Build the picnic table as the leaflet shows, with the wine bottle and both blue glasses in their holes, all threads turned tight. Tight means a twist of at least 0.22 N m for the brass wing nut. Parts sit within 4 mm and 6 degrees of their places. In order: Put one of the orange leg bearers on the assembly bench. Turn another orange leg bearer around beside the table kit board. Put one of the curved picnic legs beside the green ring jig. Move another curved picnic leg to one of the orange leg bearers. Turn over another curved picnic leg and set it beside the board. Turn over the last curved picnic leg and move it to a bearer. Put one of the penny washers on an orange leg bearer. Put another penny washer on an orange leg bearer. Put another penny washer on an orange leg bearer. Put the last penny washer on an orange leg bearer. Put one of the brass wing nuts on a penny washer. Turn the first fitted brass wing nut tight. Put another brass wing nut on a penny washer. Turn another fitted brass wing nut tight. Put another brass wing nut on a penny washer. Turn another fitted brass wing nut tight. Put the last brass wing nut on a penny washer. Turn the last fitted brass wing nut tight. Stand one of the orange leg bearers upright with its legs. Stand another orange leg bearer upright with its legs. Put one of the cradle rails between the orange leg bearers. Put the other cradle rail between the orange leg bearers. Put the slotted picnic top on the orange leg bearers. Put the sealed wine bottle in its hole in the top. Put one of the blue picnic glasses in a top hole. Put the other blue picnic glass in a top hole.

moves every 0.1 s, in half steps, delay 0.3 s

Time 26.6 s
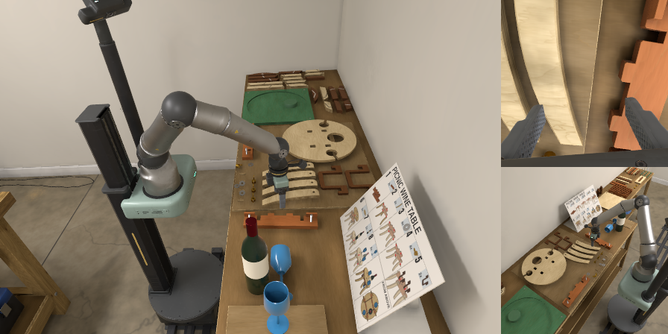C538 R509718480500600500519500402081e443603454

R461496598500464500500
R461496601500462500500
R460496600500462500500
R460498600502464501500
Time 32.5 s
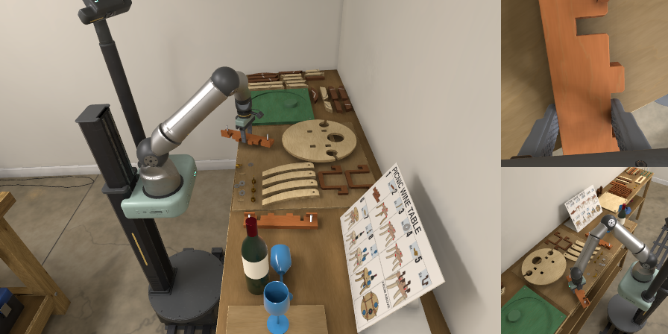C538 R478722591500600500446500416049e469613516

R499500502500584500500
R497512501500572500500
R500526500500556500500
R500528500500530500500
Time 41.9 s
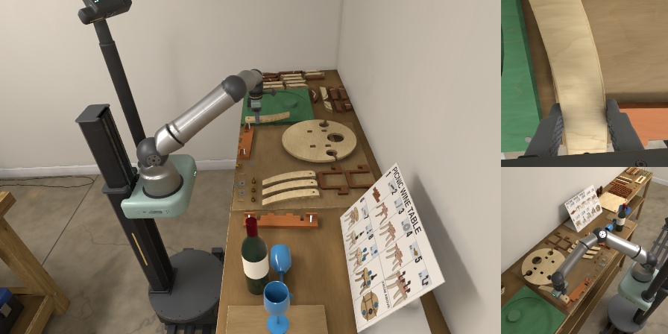C538 R492713618500600501497501400041e474628533

R500506500
R500508500
R500508500
R500508500
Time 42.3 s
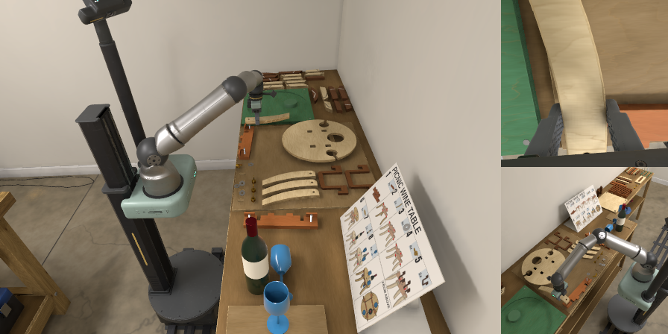C538 R492715618499600499497499400041e474629534

R500510500
R500510500
R501510498
R501510498
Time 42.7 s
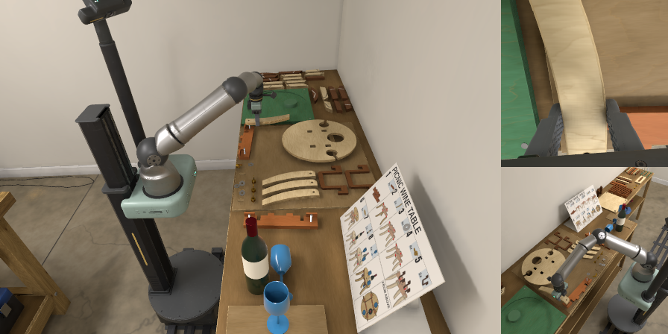C538 R492717618499600499497499400041e474630534

R500510500
R500510500
R500510500
R500508500
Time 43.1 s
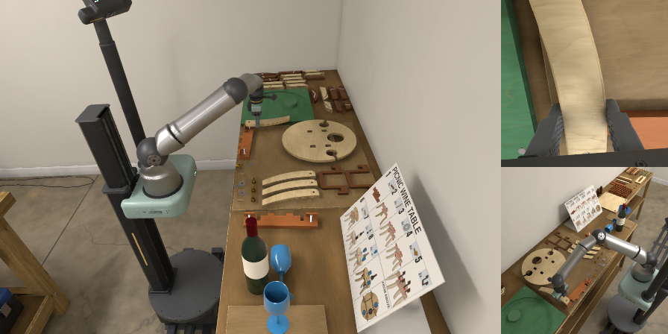C538 R492719618499600499497499400041e475631534

R499508502
R500510500
R500510500
R500510500
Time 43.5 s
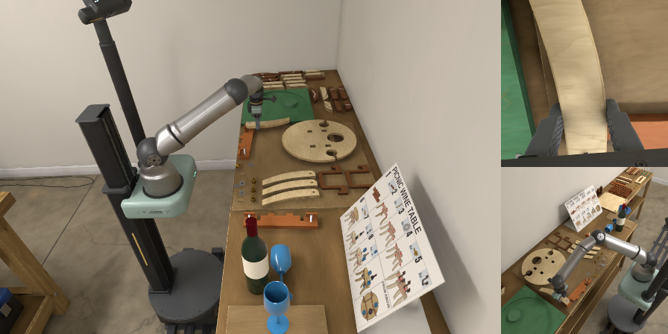C538 R492722618499600499497499400041e475632535

R500506500501500503500
R500502500501498506500
R500502500501498506500
R499500502501498506500
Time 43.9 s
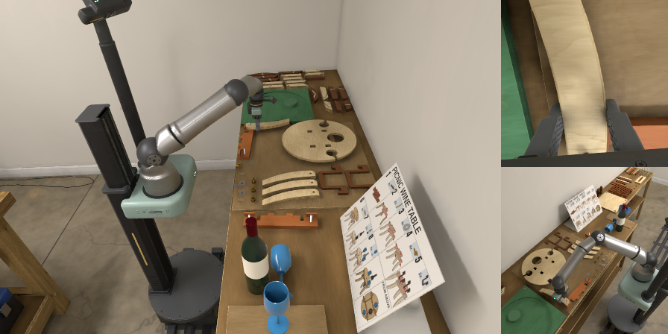C538 R492724618499600499497499400041e475633535

hold
hold
R500500500500500500511
hold
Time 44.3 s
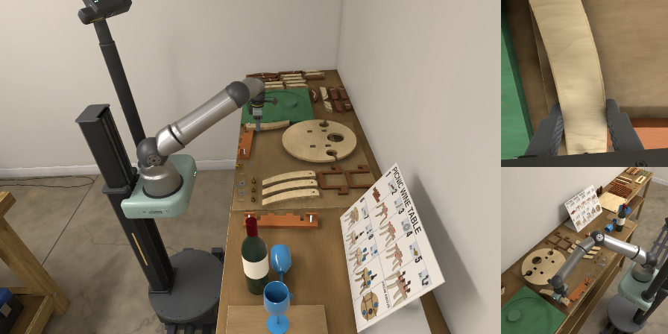C538 R492724618495600500499500400041e476635535

hold
hold
hold
hold
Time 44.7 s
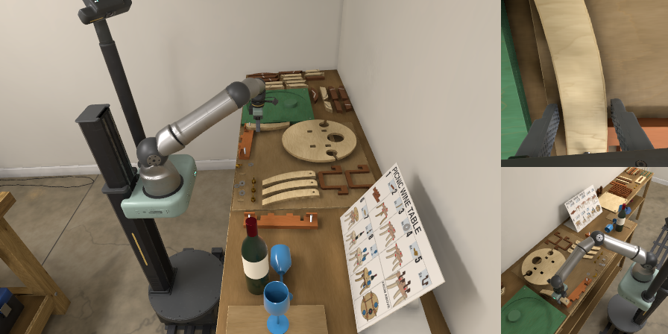C538 R492724618494600500499500400052e476635535

R502460501
R507422497e491470487
R515430476
R528464453
R537488431
R542500416498500499500
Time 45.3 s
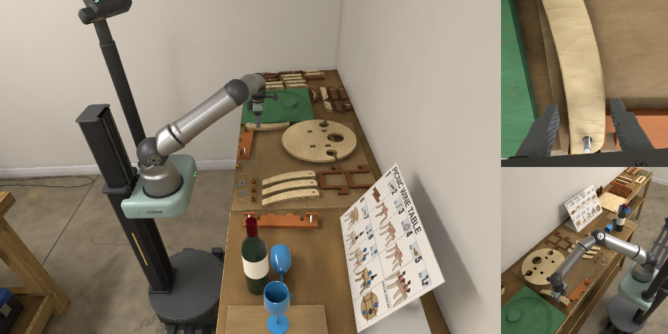C538 R492716618495600500499500400052e475632533

R547506409
R548506407501500498500
R548506407e507492426
R548506407499500497500e505498429
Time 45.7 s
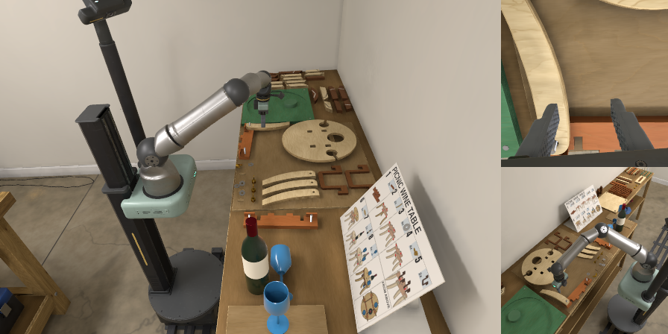C538 R500711604495600500499500400052e477627521

R547508409
R547508409
R548506407
R547506409499500497500
